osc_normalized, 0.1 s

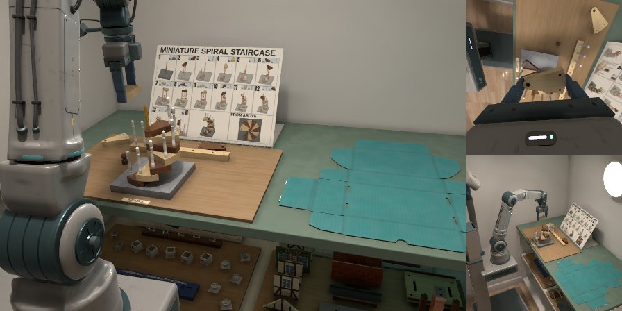R 524 112 234, 0 0 -100, 98 20 0, 81. Camera -319 -362 511, 87 22 -44, 23 -97 -3

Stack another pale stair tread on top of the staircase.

[0.002, -0.014, -0.001, 0.000, 0.000, 0.000, -0.28]
